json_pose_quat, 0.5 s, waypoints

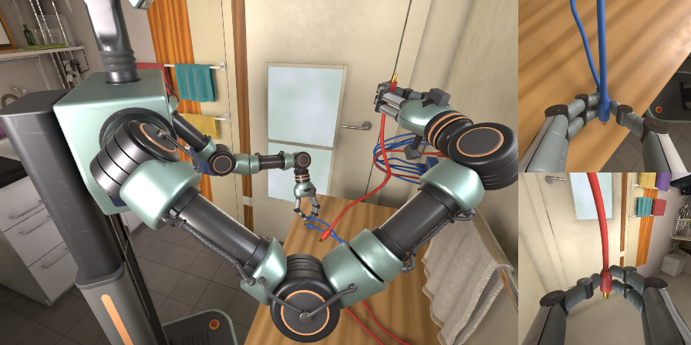R 572 -211 1389, 21 97 14, -98 21 0, 9, tips 0 -12 143, 12 14 146, -12 15 146. L 585 79 825, 0 -45 -89, -100 2 0, 9, tips 0 13 145, 12 -12 147, -12 -14 147. Base. Camera 137 -634 1523, 28 82 -51, 94 -33 -2
{"right": {"position": [0.572, -0.211, 1.389], "rotation": [0.586, -0.414, 0.511, 0.474], "gripper": 0.009, "thumb": [0.000, -0.012, 0.143], "index": [0.012, 0.014, 0.146], "middle": [-0.012, 0.015, 0.146]}, "left": {"position": [0.585, 0.079, 0.825], "rotation": [0.163, 0.682, -0.694, 0.163], "gripper": 0.009, "thumb": [0.000, 0.013, 0.145], "index": [0.012, -0.012, 0.147], "middle": [-0.012, -0.014, 0.147]}, "base": [0.000, 0.000, 0.000]}

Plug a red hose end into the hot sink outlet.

{"right": {"position": [0.572, -0.212, 1.389], "gripper": 0.000, "thumb": [0.000, 0.018, 0.124], "index": [0.012, -0.012, 0.133], "middle": [-0.012, -0.013, 0.132]}, "left": {"position": [0.577, 0.082, 0.809], "rotation": [0.084, 0.684, -0.720, 0.081], "gripper": 0.000, "thumb": [0.000, -0.013, 0.131], "index": [0.012, 0.008, 0.137], "middle": [-0.012, 0.008, 0.137]}}
